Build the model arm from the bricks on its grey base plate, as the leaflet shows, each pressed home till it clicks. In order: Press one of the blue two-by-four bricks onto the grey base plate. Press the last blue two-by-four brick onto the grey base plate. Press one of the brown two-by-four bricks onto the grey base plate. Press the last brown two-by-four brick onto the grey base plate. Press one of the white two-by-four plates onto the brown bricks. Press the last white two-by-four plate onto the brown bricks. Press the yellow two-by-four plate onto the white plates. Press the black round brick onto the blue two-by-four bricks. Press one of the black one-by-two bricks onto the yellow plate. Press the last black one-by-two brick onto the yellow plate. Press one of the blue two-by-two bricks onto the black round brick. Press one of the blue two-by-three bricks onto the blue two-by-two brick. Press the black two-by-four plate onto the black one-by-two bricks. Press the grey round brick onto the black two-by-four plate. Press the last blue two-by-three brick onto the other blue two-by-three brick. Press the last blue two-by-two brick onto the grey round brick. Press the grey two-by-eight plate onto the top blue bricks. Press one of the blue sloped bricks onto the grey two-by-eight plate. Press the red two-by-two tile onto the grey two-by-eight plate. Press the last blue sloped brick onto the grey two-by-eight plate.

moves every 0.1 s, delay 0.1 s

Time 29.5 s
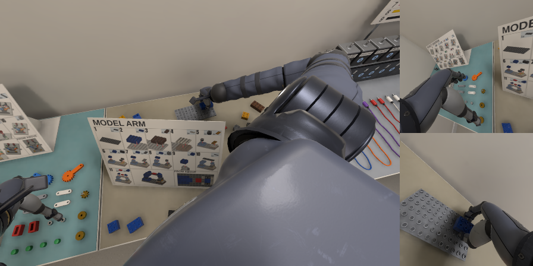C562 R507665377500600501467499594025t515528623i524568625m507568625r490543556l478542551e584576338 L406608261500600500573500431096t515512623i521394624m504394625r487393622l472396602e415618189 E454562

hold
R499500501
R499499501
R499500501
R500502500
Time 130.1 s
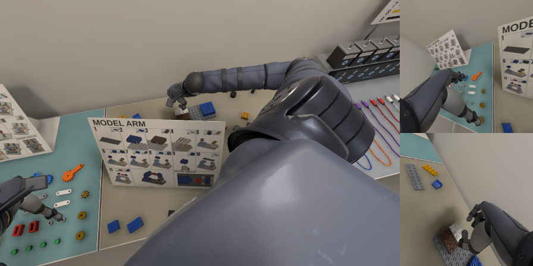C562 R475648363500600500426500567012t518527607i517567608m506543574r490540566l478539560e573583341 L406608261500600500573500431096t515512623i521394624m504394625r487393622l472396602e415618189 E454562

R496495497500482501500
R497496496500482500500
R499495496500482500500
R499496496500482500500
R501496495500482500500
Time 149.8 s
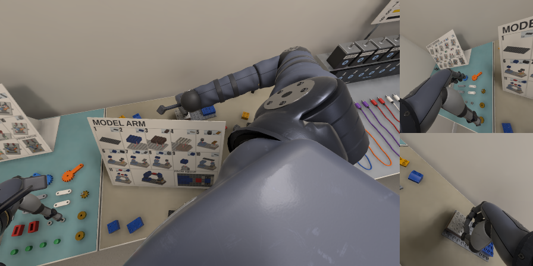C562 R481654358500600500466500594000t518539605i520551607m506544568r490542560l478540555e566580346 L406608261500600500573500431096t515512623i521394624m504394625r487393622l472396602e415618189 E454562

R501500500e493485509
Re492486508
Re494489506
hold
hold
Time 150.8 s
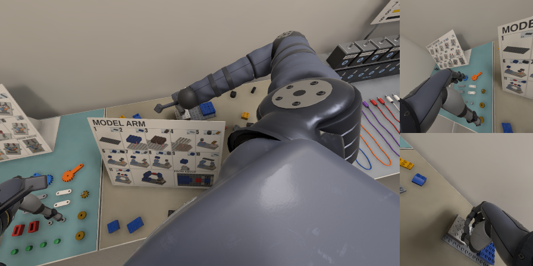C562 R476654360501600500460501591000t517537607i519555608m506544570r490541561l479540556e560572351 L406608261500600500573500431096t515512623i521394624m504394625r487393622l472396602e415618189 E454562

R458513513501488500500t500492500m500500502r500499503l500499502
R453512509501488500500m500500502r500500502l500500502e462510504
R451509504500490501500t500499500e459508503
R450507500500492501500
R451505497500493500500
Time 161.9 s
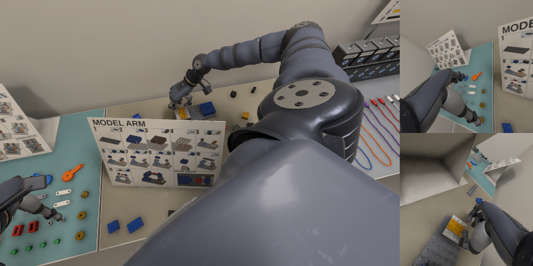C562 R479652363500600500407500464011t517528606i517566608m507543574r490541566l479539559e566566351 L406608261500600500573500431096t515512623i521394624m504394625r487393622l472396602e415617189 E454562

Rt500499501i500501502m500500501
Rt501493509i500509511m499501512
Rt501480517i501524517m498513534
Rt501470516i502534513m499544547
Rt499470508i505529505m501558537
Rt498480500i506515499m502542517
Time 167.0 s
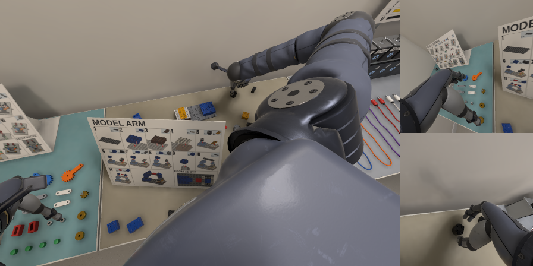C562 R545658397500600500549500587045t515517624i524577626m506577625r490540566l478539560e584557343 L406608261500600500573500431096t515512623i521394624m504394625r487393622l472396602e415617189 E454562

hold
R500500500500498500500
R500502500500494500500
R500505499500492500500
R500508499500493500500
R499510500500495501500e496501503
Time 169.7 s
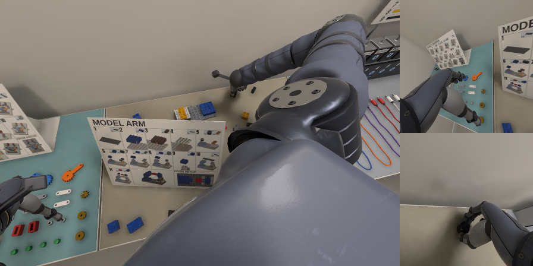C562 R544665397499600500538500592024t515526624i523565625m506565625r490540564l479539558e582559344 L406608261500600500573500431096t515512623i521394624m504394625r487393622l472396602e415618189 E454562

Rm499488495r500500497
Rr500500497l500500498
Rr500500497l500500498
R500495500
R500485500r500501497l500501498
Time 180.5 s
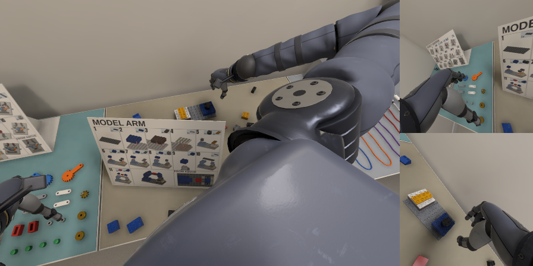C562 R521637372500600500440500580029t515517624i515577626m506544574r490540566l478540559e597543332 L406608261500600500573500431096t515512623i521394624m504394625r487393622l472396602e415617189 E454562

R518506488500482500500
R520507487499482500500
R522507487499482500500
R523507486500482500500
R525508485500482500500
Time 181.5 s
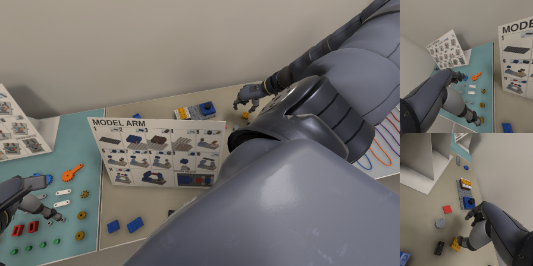C562 R550647355500600500403500523029t515517624i515577626m506544574r490540566l478540559e595526330 L406608261500600500573500431096t515512623i521394624m504394625r487393622l472396602e415617189 E454562

R526523485500491500500
R515523491499494500500
R507519496
R503510499
R500502500
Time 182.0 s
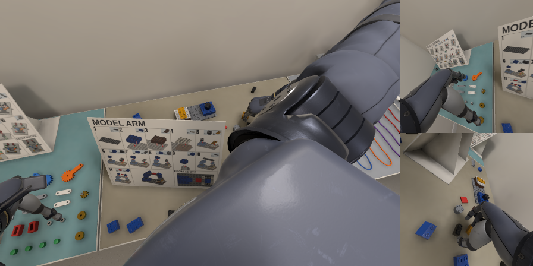C562 R560658349500600500401500511029t515517624i515577626m506544574r490540566l478540559e595534332 L406608261500600500573500431096t515512623i521394624m504394625r487393622l472396602e415617189 E454562

hold
hold
R500505500
R500511500
R500515500
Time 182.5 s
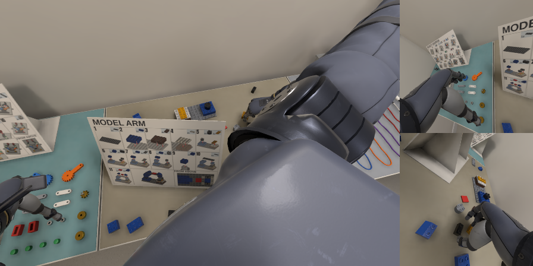C562 R560659350500600500401500511029t515517624i515577626m506544574r490540566l478540559e595535333 L406608261500600500573500431096t515512623i521394624m504394625r487393622l472396602e415617189 E454562

R500515500
R499511499
R500507500
hold
hold
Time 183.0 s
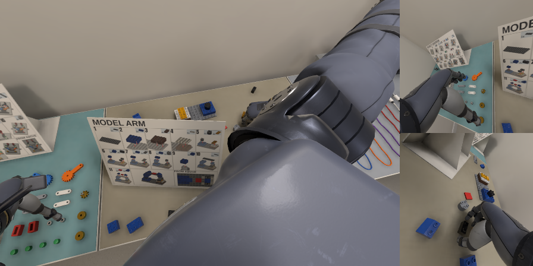C562 R560665349500600500401500511029t515517624i515577626m506544574r490540566l478540559e594541334 L406608261500600500573500431096t515512623i521394624m504394625r487393622l472396602e415617189 E454562

Rt500504500i500495500
Rt500505500
Rt500505500i500494500
Rt500504500i500494500
Rt500504500i500494500
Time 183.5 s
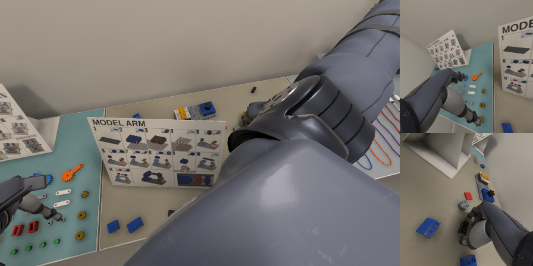C562 R560665349500600500401500511021t515521624i515572626m506544574r490540566l478540559e594541334 L406608261500600500573500431096t515512623i521394624m504394625r487393622l472396602e415617189 E454562

Ri500494500
Rt500504500i500494500
Rt500502500i500496499
Rt501510498i501490497m500500498r500501498l501500499
Rt501517495i502483494m500500497r500500497l501500497
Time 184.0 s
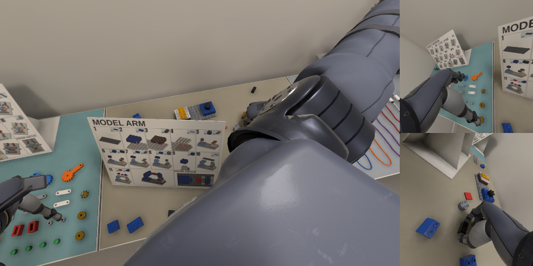C562 R560665349500600500401500511017t515523625i515567626m506544574r490540566l478540559e594541334 L406608261500600500573500431096t515512623i521394624m504394625r487393622l472396602e415617189 E454562

Rt501519495i502482494m500500497r500500497
Rt501520495i502481494m500500497r500500497
Rm500500497r500500497l501500498
Rm500500497r500500497l501501498
Rm500500497r500500497l500501498
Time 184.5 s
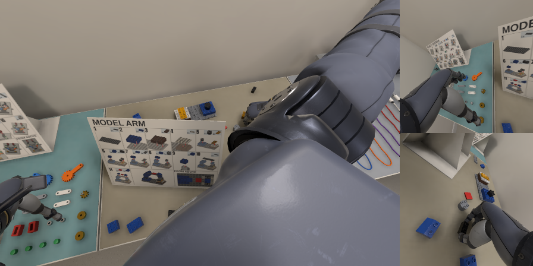C562 R560665349500600500401500511015t515525624i515566625m506544569r490540561l479540555e594541334 L406608261500600500573500431096t515512623i521394624m504394625r487393622l472396602e415617189 E454562

R500499499m500500497r500500497l500500498
R500489499
R499477499i503481494m500500497r500501498l500501498
R494470492501502500500
R486468484500504500500
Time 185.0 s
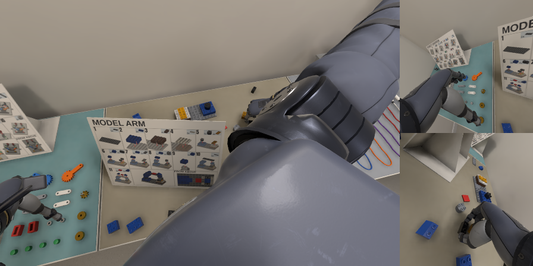C562 R559659349500600500401500511015t515525624i515566625m506544565r490541558l479541552e595536333 L406608261500600500573500431096t515512623i521394624m504394625r487393622l472396602e415617189 E454562

R477472475500505500500m500501498r499501499l500501499
R469477470500507500500
R464480475500507500500
R461480484500506501500r500502499
R459479496499504501500
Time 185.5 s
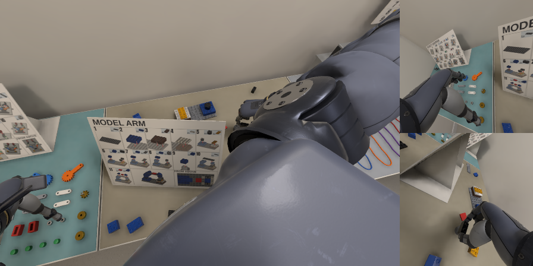C562 R544645336501600501403500523015t515525624i515566625m506545562r490542556l478542551e601526322 L406608261500600500573500431096t515512623i521394624m504394625r487393622l472396602e415617189 E454562

R457478509499502500500
R456480519500500500500
R455484524500497500500e490516521
R455490526500493500500
R455494527501489501500
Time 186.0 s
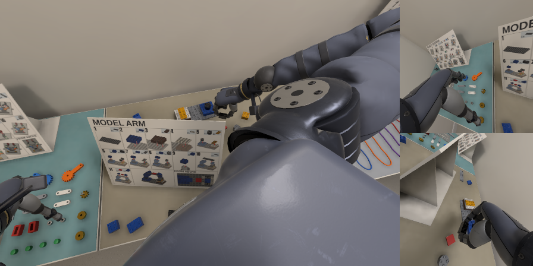C562 R520635344501600500402501522015t515525624i515566625m506545562r490543556l478542551e603534322 L406608261500600500573500431096t515512623i521394624m504394625r487393622l472396602e415618189 E454562

R455498526500487501500
R454501526500485500500
R455504524501483500500
R457506523501482501500
R458511522500482501500
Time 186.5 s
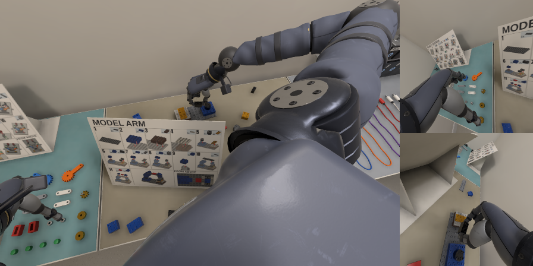C562 R496636357500600500400500494015t515525624i515566625m506545562r490543556l478542551e589550339 L406608261500600500573500431096t515512623i521394624m504394625r487393622l472396602e415618189 E454562

R460516521500482500500
R468524517501485500500e460526518
R477530512501490500500e467523511
R488529507501495500500e478519505
R496525502
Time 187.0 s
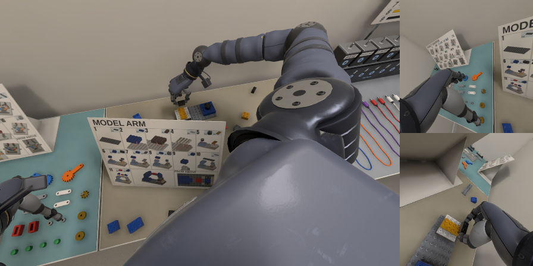C562 R478648366500600499405500468015t515525624i515566625m506545562r490543556l478542551e568566350 L406608261500600500573500431096t515512623i521394624m504394625r487393622l472396602e415618189 E454562

R500515500
hold
hold
hold
R500502500
R500504501
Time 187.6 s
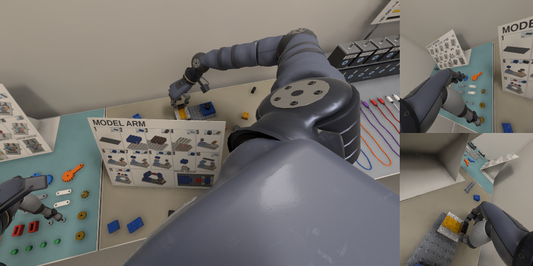C562 R478653367500600500405500467015t515525624i515566625m506545562r490543556l478542551e565570350 L406608261500600500573500431096t515512623i521394624m504394625r487393622l472396602e415618189 E454562

R499504501
hold
R499501500
R499502500
R500503500
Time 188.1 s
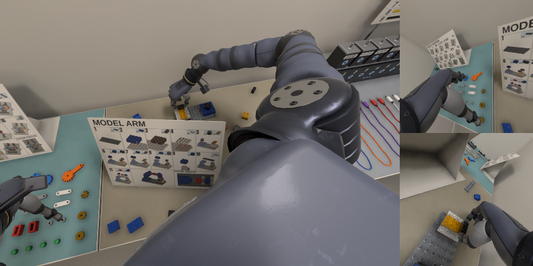C562 R478655367500600500405500467015t515525624i515566625m506545562r490543556l478542551e564571350 L406608261500600500573500431096t515512623i521394624m504394625r487393622l472396602e415618189 E454562

hold
hold
R501503500
R501505500
R501507500
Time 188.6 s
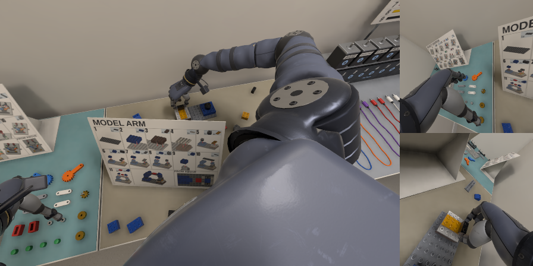C562 R477656367500600500405500467015t515525624i515566625m506545562r490543556l478542551e564572350 L406608261500600500573500431096t515512623i521394624m504394625r487393622l472396602e415618189 E454562

R501508500
R502508500t500519494
R502509500
hold
hold
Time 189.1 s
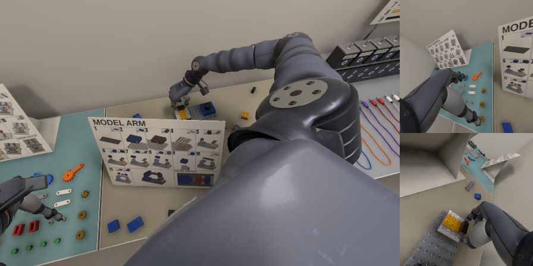C562 R477657368499600501405500468015t515525624i515566625m506545562r490543556l478542551e563573351 L406608261500600500573500431096t515512623i521394624m504394625r487393622l472396602e415618190 E454562

R501505500
R501502500
R501501500
R501499500t500514497i502486496
Rt500505499i501495499
R500499500t500499500i500501500
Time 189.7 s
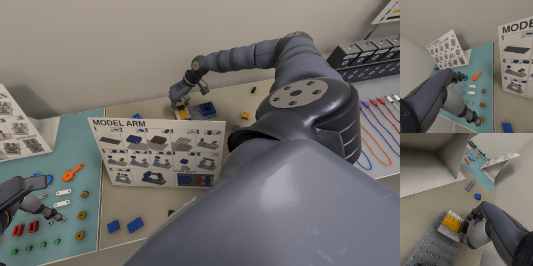C562 R478656367500600500405500468015t514525624i515566625m506545562r490543556l478542551e564572350 L406608261500600500573500431096t515512623i521394624m504394625r487393622l472396602e415618189 E454562

Rt500498500i500502500
Rt500497500i500503500
Rt500496500i500504500
Rt500495500i500507500m500499505r500498504l501498503
Rt500497500m500498507r500499503l500499503
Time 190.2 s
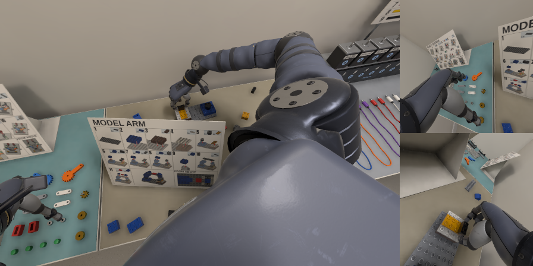C562 R478656367500600500405500467022t514520624i515571626m506545562r490543556l478542551e564572350 L406608261500600500573500431096t515512623i521394624m504394625r487393622l472396602e415618189 E454562

Rt501499500m500499509r500498507l500499504
R500492500m500500506r500500504l500499502
R500481500m500500505r500500504l500500502
R499474501500503500500t500498501i500502500r500500502l501498503
R498473504500507500500r500500502
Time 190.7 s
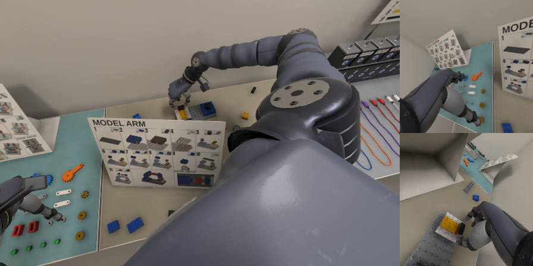C562 R478651367500600500405500468026t515518624i515575625m506543573r490541563l478540556e565570350 L406608261500600500573500431096t515512623i521394624m504394625r487393622l472396602e415618189 E454562

R497478507500512500500l501499503
R495485510500516500500r500500502
R496491511500517500500r500499501
R496493511500518500500r500499501
R498494510500518500500e502492501
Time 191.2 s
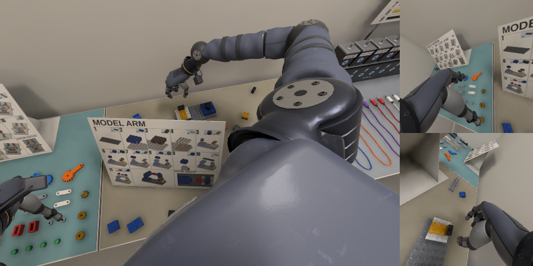C562 R476642372500600500400500494029t515516625i515577625m506543574r490541566l479539559e568565350 L406608261500600500573500431096t515512623i521394624m504394625r487393622l472396602e415618189 E454562

R502495510500518500500
R506497509500518500500
R509498508500518500500
R512498507500518500500
R515499507500518500500
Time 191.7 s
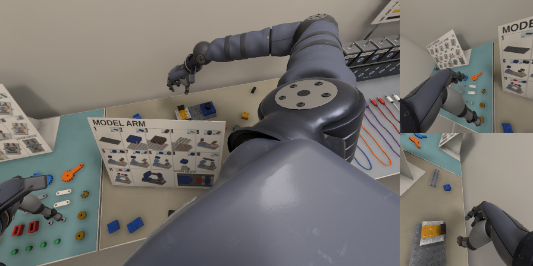C562 R478640377501600500404500528029t515516625i515577625m506543574r490540566l479539559e571562350 L406608261500600500573500431096t515512623i521394624m504394625r487393622l472396602e415618189 E454562

R518500507500518500500
R521501506500519500500
R524502505500519500500
R526503505500518501500
R529503505500518500500
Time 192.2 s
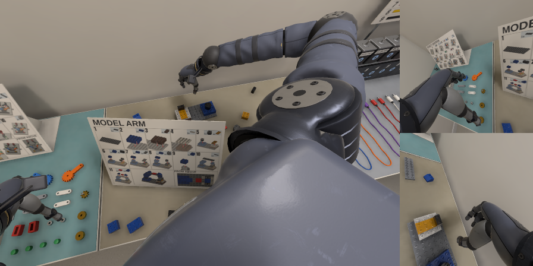C562 R489640381500600500419500559029t515516625i515577625m506543574r490540566l479539559e578559346 L406608261500600500573500431096t515512623i521394624m504394625r487393622l472396602e415618189 E454562

R532504504500518500500
R533505504500518500500
R534505504500518500500
R535506505500518500500
R535506506500518500500
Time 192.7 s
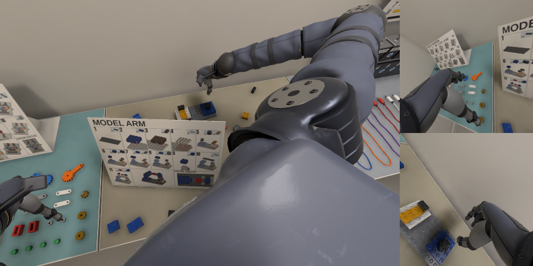C562 R507643383500600501444500583029t515516625i515577625m506543574r490540566l479539559e586553341 L406608261500600500573500431096t515512623i521394624m504394625r487393622l472396602e415618189 E454562

R535506507499518500500
R535506508499518500500
R535506508500518499500
R535506509500518499500
R536507509500518500500
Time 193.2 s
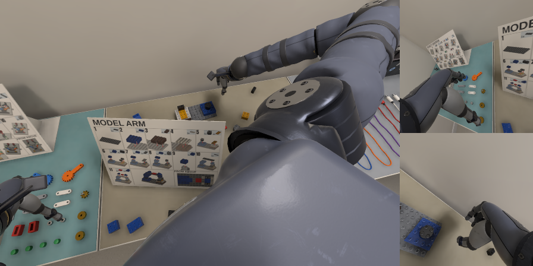C562 R527646388500600500475500597029t515516625i515577625m506543574r490540566l479539559e591548338 L406608261500600500573500431096t515512623i521394624m504394625r487393622l472396602e415618189 E454562

R536506510500518500500
R536506512500518500500
R536507512500518500500
R536507512500518499500
R536507513500518499500
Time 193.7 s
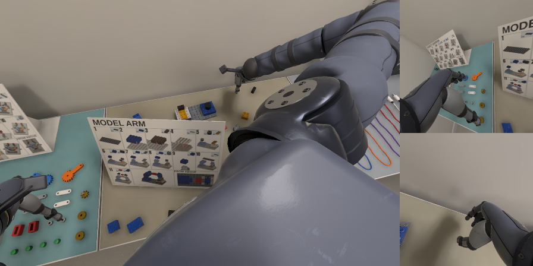C562 R547650394500600500510500600029t515516625i515577625m506543574r490540566l479539559e593546336 L406608261500600500573500431096t515512623i521394624m504394625r487393622l472396602e415618189 E454562

R536508514500518500500
R536508515500518500500
R533508514500517499500
R530509512500515499500
R524510509500512500500
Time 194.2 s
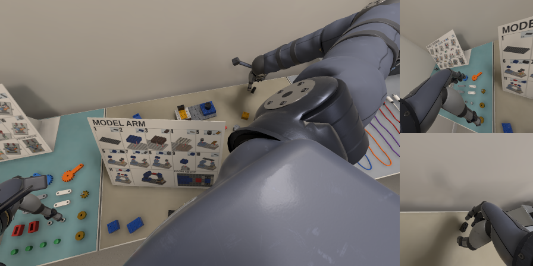C562 R566654401500600499542500591029t515516625i515577625m506543574r490540566l479539559e592547337 L406608261500600500573500431096t515512623i521394624m504394625r487393622l472396602e415618189 E454562

R518511507500509500500
R511508504501505499500
hold
R501500500500501500500
hold
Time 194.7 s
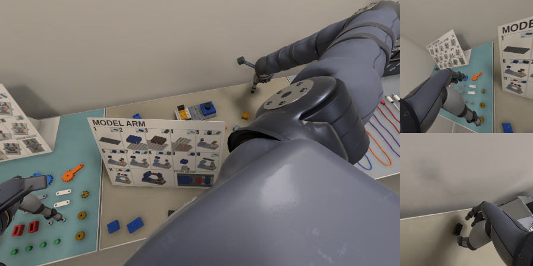C562 R573658404500600500552500585029t515516625i515577625m506543574r490540566l479539559e590550338 L406608261500600500573500431096t515512623i521394624m504394625r487393622l472396602e415618189 E454562

hold
hold
R499505500
R499510500
R499514500
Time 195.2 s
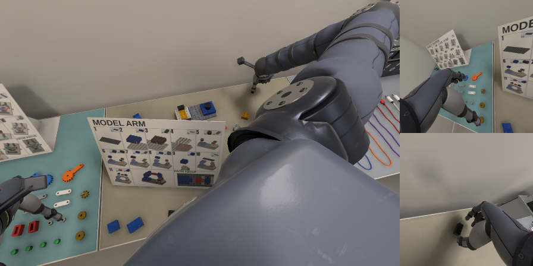C562 R572660404500600500552500585029t515516625i515577625m506543574r490540566l479539559e590551339 L406608261500600500573500431096t515512623i521394624m504394625r487393622l472396602e415618189 E454562

R499515500
R500512500
R500508500
hold
R500501499
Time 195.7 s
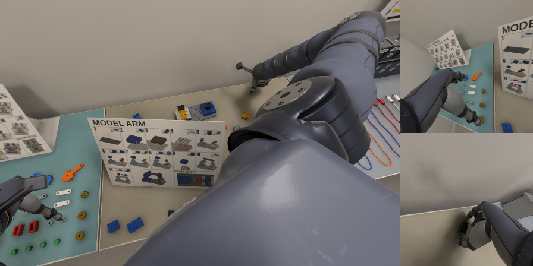C562 R572666404500600500552500585029t515516625i515577625m506543574r490540566l479539559e588555340 L406608261500600500573500431096t515512623i521394624m504394625r487393622l472396602e415618189 E454562

Rt500506500i500495500
hold
Rt500506500i500495500
Rt500506500i500494500
Rt500506500i500494500
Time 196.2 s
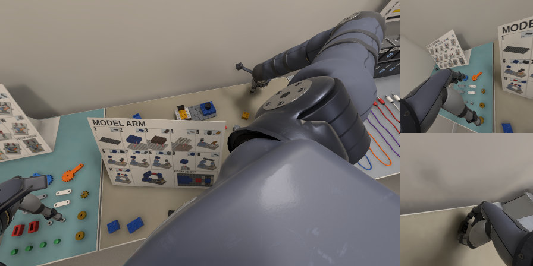C562 R572666404500600500552500585020t515522625i515572626m506543574r490540566l479539559e587556340 L406608261500600500573500431096t515512623i521394624m504394625r487393622l472396602e415618189 E454562

Rt500506500i500494500
Rt500502499i500498499
Rt501509498i501491498m500500499r500500499l500500499
Rt501516495i502485495m500500497r500500497l500500497
Rt502520494i503481494
Rm500500497r500500497l501500497
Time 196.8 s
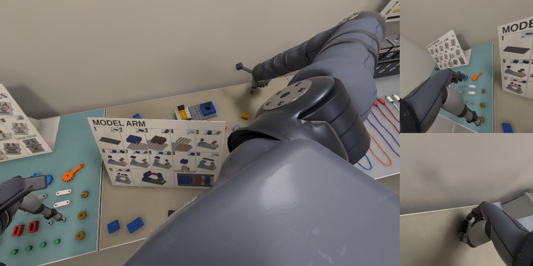C562 R572666404500600500552500585014t515527624i515568625m506543572r490540564l479539558e587556340 L406608261500600500573500431096t515512623i521394624m504394625r487393622l472396602e415618189 E454562

Rm500500497r500500497l501501497
Rm500500497
Rm500500497r500500497l500500498
Rm500500497r500500497l500500498
R500498500
